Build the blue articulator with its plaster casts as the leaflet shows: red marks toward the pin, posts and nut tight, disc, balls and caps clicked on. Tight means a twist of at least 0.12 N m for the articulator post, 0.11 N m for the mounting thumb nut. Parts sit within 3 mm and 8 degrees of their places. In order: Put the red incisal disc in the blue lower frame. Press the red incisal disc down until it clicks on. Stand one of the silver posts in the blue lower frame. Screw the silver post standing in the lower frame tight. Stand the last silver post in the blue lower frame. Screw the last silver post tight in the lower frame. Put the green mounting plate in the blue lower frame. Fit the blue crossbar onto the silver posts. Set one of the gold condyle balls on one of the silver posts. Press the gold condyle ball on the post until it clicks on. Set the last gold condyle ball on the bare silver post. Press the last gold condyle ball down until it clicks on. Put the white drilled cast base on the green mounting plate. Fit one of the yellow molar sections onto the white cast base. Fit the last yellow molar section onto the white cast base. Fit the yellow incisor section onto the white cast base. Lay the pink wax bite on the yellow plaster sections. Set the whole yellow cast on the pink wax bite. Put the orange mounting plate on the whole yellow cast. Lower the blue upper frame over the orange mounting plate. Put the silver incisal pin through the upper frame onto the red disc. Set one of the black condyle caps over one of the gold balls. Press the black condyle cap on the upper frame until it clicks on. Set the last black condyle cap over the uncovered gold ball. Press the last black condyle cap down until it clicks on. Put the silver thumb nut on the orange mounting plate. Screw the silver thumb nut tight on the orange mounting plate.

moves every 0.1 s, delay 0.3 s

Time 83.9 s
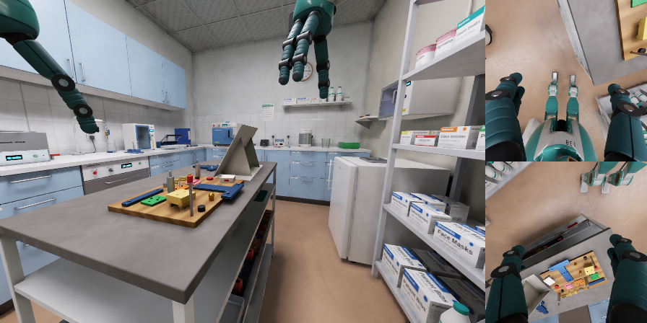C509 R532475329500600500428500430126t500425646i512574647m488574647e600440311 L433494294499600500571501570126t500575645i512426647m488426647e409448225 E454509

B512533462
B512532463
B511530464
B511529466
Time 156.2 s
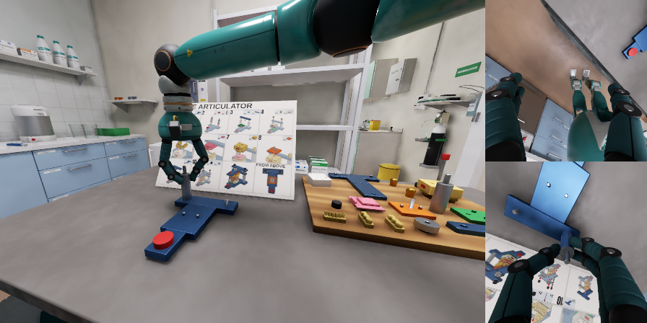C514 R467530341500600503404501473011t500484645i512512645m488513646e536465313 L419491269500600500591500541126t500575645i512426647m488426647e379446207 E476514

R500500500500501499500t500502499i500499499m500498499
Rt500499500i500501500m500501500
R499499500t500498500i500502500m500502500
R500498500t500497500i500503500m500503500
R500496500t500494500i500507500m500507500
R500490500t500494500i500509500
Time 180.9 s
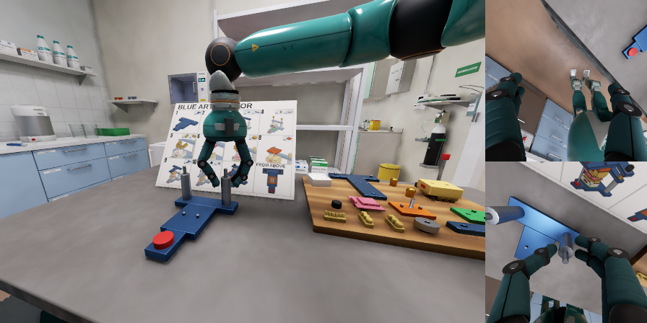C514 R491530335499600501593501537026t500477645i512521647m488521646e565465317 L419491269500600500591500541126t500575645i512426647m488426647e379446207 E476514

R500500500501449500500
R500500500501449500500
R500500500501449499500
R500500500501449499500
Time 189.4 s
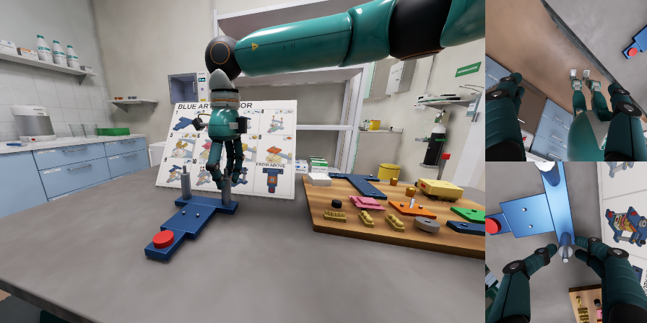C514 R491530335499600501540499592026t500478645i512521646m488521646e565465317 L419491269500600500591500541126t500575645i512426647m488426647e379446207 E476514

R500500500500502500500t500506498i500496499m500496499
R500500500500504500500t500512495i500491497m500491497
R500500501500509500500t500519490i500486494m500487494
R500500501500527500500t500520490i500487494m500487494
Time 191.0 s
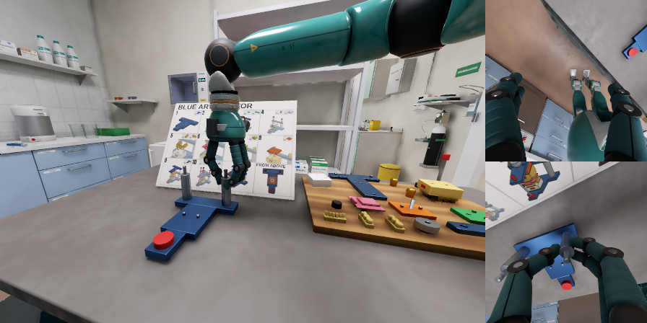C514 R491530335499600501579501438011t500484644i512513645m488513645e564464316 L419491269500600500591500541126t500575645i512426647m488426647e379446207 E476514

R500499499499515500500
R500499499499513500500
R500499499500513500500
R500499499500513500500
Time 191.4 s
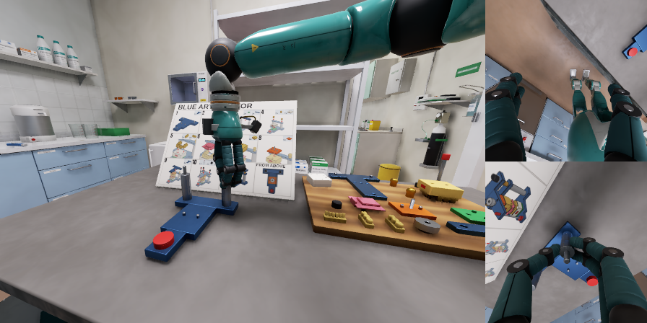C514 R491530335499600502546502411011t500485644i512513645m488513645e564464316 L419491269500600500591500541126t500575645i512426647m488426647e379446207 E476514

R500499499500512500500
R500499499500512500500
R500499499500513501500
R500499499500513501500
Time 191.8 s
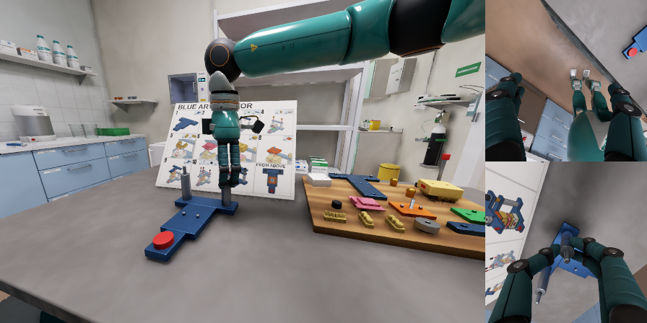C514 R491530335499600501526501404011t500485644i512513645m488513645e564463316 L419491269500600500591500541126t500575645i512426647m488426647e379446207 E476514

R500499499500513500500
R500499499500513500500
R500499499500513500500e500495500
R500499499500513500500
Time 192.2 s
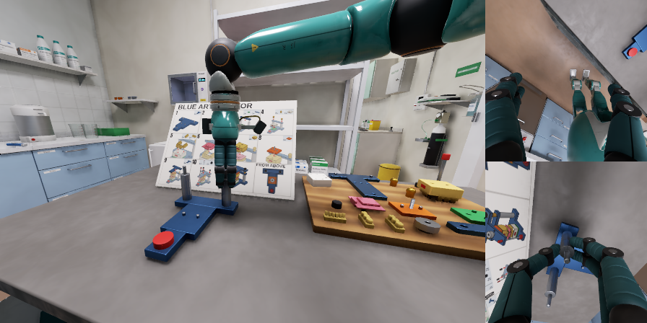C514 R491530335499600502507502400011t500485644i512513645m488513645e564463316 L419491269500600500591500541126t500575645i512426647m488426647e379446207 E476514

R500499499499512500500
R500499499499509500500
R500499499500506500500
R500499499500505500500
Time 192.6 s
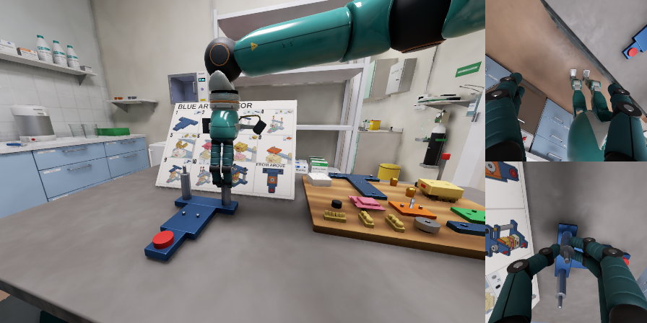C514 R491530335499600502487502401011t500485644i512513645m488513645e564462316 L419491269500600500591500541126t500575645i512426647m488426647e379446207 E476514

R500499499500505500500
R500499499500505500500
R500500500500499500500
hold
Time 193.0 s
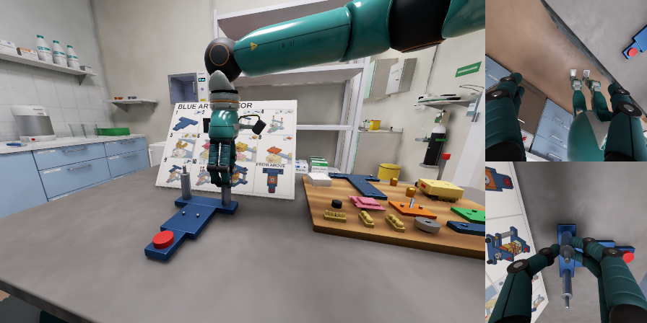C514 R491530335499600501477501403011t500485644i512513645m488513645e564462316 L419491269500600500591500541126t500575645i512426647m488426647e379446207 E476514

hold
hold
hold
Rt500513494i500492497m500492497
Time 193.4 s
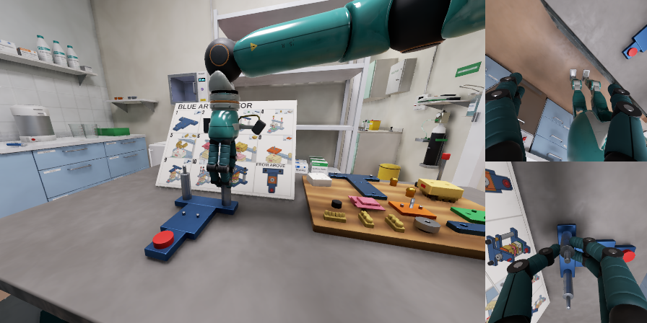C514 R491530335499600501476501403011t500485644i512513645m488513645e564462316 L419491269500600500591500541126t500575645i512426647m488426647e379446207 E476514

Rt500503499i500498500m500498500
Rt500499500i500501500m500501500
R500499500t500498500i500502500m500502500
R500498500t500498500i500502500m500503500
R500496500m500502500
R500492500
R500487500
R500478500t500501500
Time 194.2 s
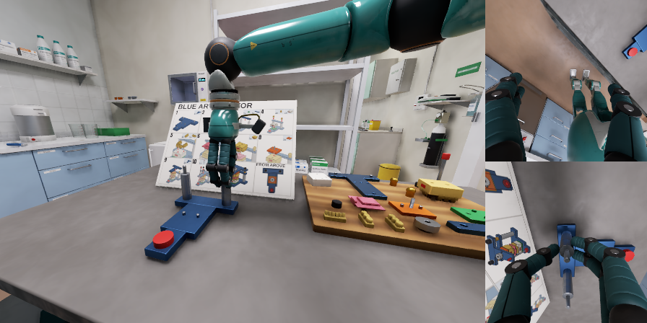C514 R491530335499600501476501403017t500481645i512516645m488516645e564462317 L419491269500600500591500541126t500575645i512426647m488426647e379446207 E476514

R500472500t500500499i500501500m500501500
R500478500t500498501i500503501m500503501
R500487500i500504501m500503501
Rt500498501m500503501
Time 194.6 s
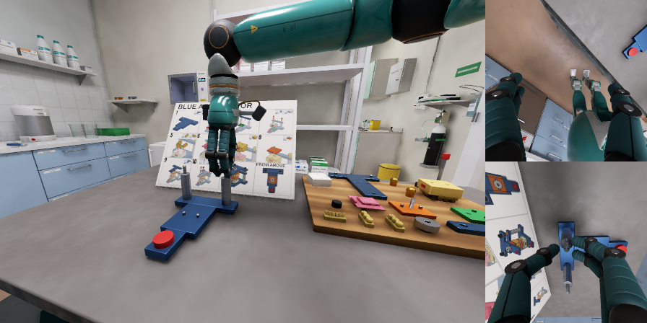C514 R491522335499600501476501403017t500481645i512516645m488516645e564459316 L419491269500600500591500541126t500575645i512426647m488426647e379446207 E476514

Rt500499500
Rt500499500
R500500500m500501500
Ri500501500
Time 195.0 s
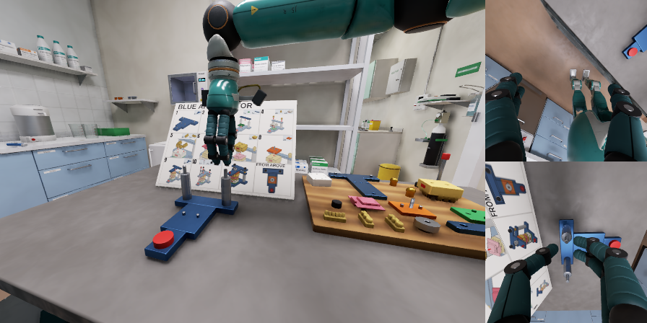C514 R491517335499600501476501403023t500479645i512519646m488519646e564456316 L419491269500600500591500541126t500575645i512426647m488426647e379446207 E476514

hold
hold
R500501500
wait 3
Rt500497501i500503501m500503501
Rt500484504i500516504m500516504
Rt500466505i500534505m500534505
Rt500459501i500540501m500541501
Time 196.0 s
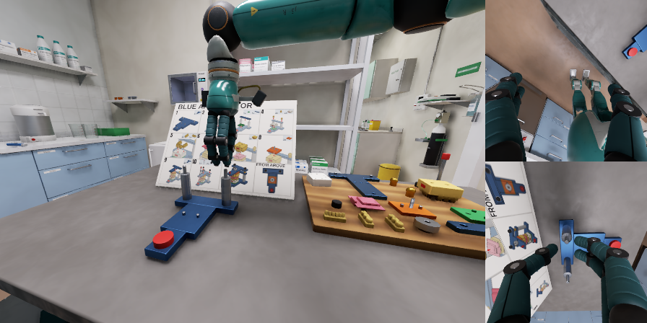C514 R491517335499600501476501403025t500479645i512520646m488520646e564456316 L419491269500600500591500541126t500575645i512426647m488426647e379446207 E476514

Rt500465496i500537496m500537496
Ri500523495m500523495
Rt500489497
hold
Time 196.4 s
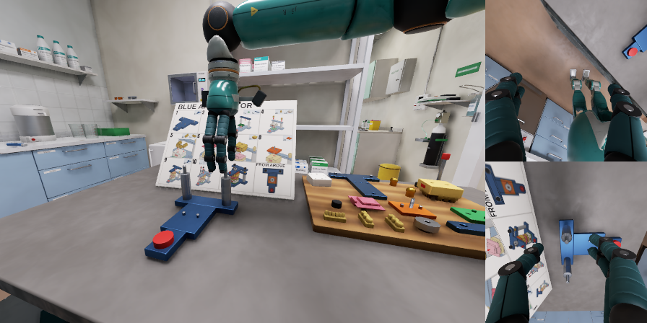C514 R491517335499600501476501403086t500447651i512551652m488551652e564456316 L419491269500600500591500541126t500575645i512426647m488426647e379446207 E476514

Rt500497499
hold
R505500500500499500500t500508500i500492500m500492500
R512501499t500512500i500488500m500488500
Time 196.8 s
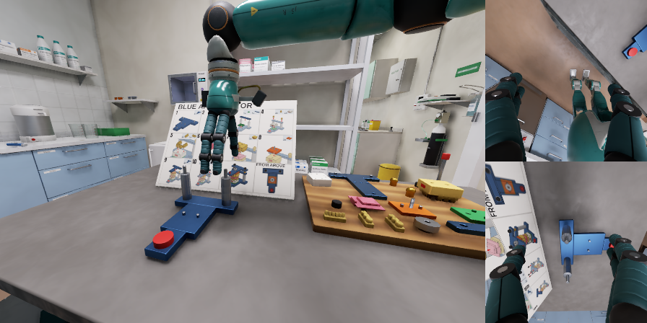C514 R491517335499600501476501403126t500426646i512573647m488573647e564456316 L419491269500600500591500541126t500575645i512426647m488426647e379446207 E476514

R521502497500495500500t500511500i500489500
R531503496500488500500t500508499i500490499m500490499
R540504496500484500500t500506499i500489499m500490499
R547505495500483500500t500506500i500489500m500489500
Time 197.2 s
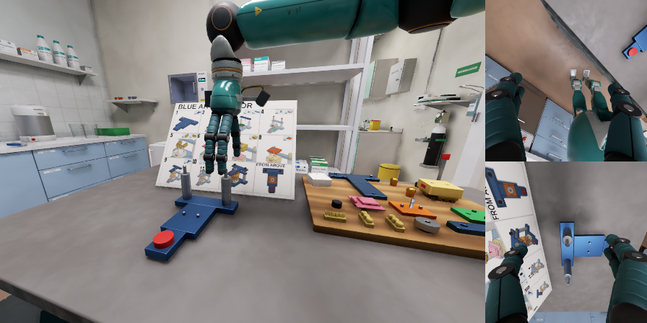C514 R494517335499600501476501403116t500433646i512566647m488566647e567456316 L419491269500600500591500541126t500575645i512426647m488426647e379446207 E476514

R550505494499483500500t500506500i500488499m500488500
R550505494499483499500t500507500i500487494m500488496
R550505494500483499500t500508500i500487490m500488492
R550505494500484500500t500509500i500487486m500487485e541493476
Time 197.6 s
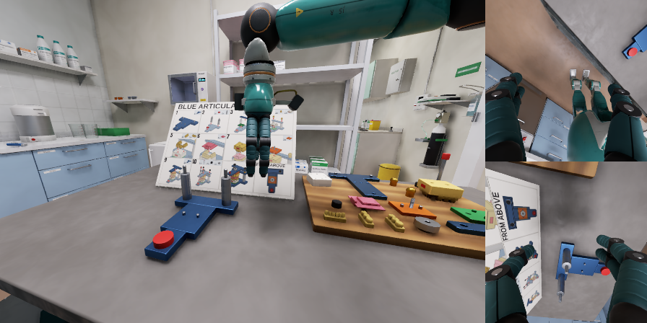C514 R511519333499600501498501400093t500442645i512552646m488553647e583456313 L419491269500600500591500541126t500575645i512426647m488426647e379446207 E476514

R550505495499484500500t500509497i500490490m500489488
R551506495499483500500t500509493i500497494m500497493
R551506495499483499500t500509489i500498498m500497497
R550505495499483498500t500512487m500498499
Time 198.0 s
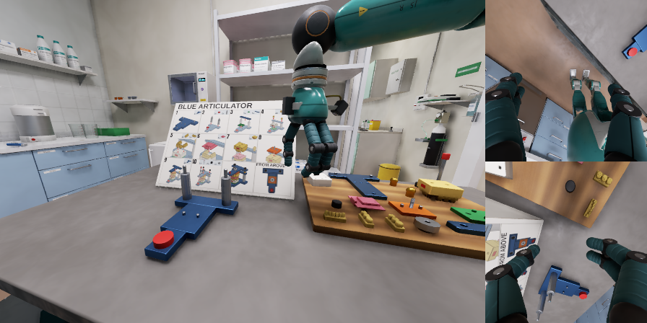C514 R533521331499600501524501403067t500451646i512534636m488536638e603454303 L419491269500600500591500541126t500575645i512426647m488426647e379446207 E476514

R550505494498483498500t500510496i500496499m500497499
R550505494498483497500t500497502i500499500m500499500
R550505495498483497500t500498499
R549505496497483497500t500501495
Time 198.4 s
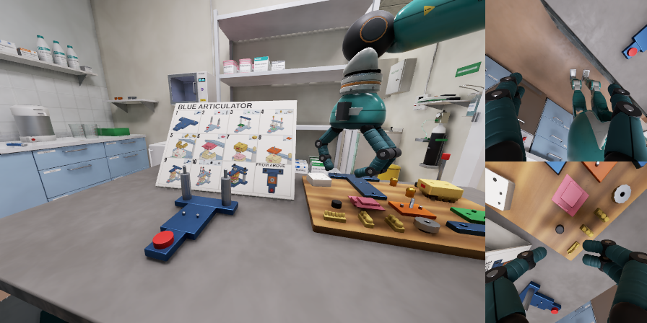C514 R556524329501600499548499412048t500465634i512530631m488530631e618452290 L419491269500600500591500541126t500575645i512426647m488426647e379446207 E476514

R550505495497483496500t500504495
R550506495498483496500t500503499i500497499m500496499
R550506495498483496500t500501499i500501500m500500501
R550505495497483497500m500501500
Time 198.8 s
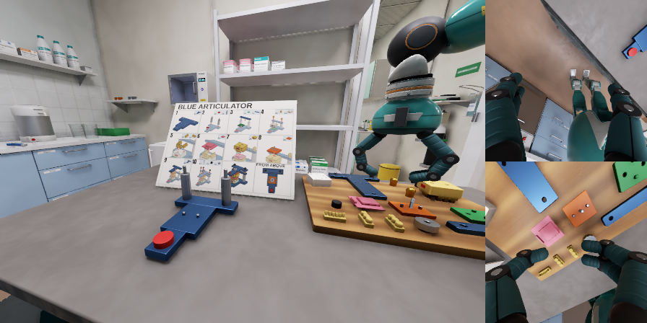C514 R578526326505600496569494428045t500467632i512528630m488529630e627449278 L419491269500600500591500541126t500575645i512426647m488426647e379446207 E476514

R546506495497483497500
R538508496498484497500
R528512497499488497500e503501493
R518519498t500501500
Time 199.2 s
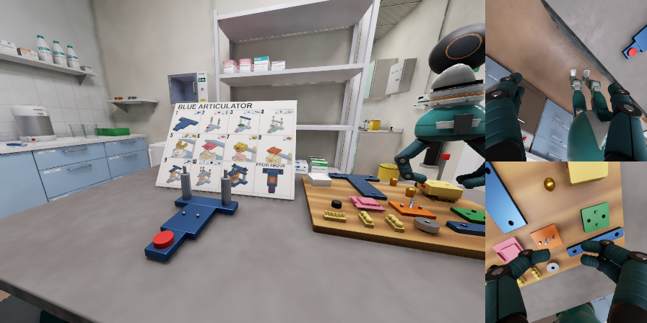C514 R601529324512599494585487448042t500469629i512528630m488528631e632445267 L419491269500600500591500541126t500575645i512426647m488426647e379446207 E476514

R510520499
R505515500
R500508500
R499504500
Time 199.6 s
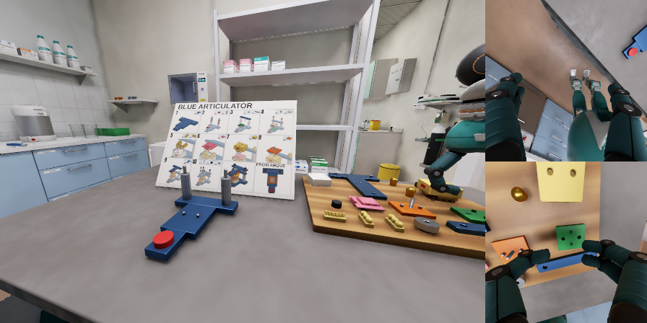C514 R614534322516599494592483464042t500469629i512529630m488529630e633444264 L419491269500600500591500541126t500575645i512426647m488426647e379446207 E476514

hold
hold
hold
hold
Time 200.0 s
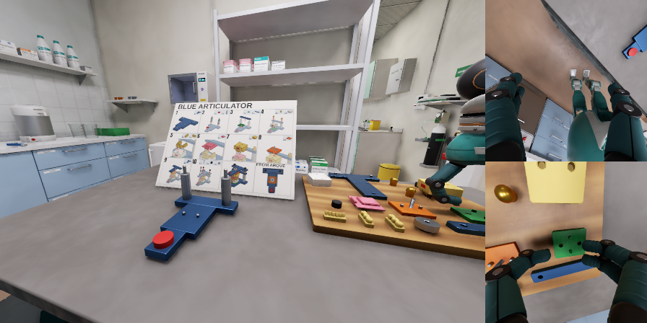C514 R616539322517598494592483464042t500470629i512529630m488529630e632445265 L419491269500600500591500541126t500575645i512426647m488426647e379446207 E476514

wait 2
R500507500t500501500i500499500m500499500
R500513500t500504499i500497499m500497499
R500513499t500502500i500499500m500499500
R500509500t500504499i500497499m500497499
R500505500t500500501i500499500m500499500
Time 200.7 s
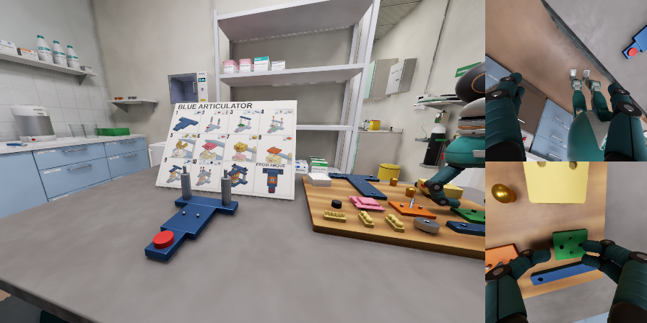C514 R616541322517598494592483464041t500471629i512529630m488529630e632445266 L419491269500600500591500541126t500575645i512426647m488426647e379446207 E476514

R500503500t500502499i500497499m500497499
Rt500498501i500500501m500500501
Ri500501501
Rm500501501
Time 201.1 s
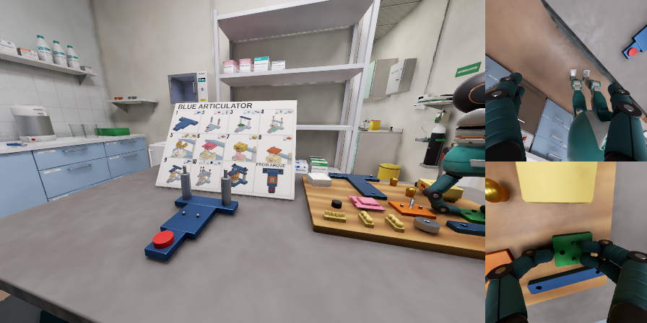C514 R616544322517598494592483464035t500474629i512526630m488526630e632446268 L419491269500600500591500541126t500575645i512426647m488426647e379446207 E476514

Rm500501501
Rt500504501i500496501m500497501
Rt500512500i500488500m500489500
Ri500488500m500488500
Rt500499499i500501500m500501500
Rt500500497i500500498m500501498
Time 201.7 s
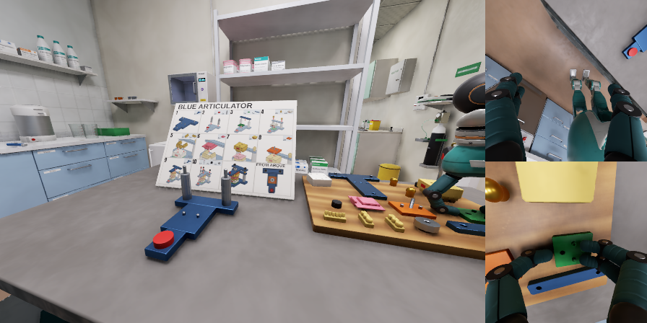C514 R616544322517598494592482464035t500473629i512526630m488526630e632446268 L419491269500600500591500541126t500575645i512426647m488426647e379446207 E476514

hold
Rt500504498i500497499m500497499
Rm500497500
Rt500503500
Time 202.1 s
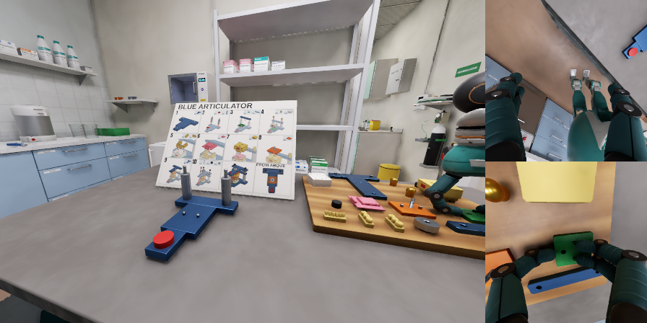C514 R616544322517598494592482464028t500477630i512521630m488522630e632447268 L419491269500600500591500541126t500575645i512426647m488426647e379446207 E476514

hold
Ri500498500
hold
R500498500
R499493500
R498485500
R495477500t500503499i500497500m500498500
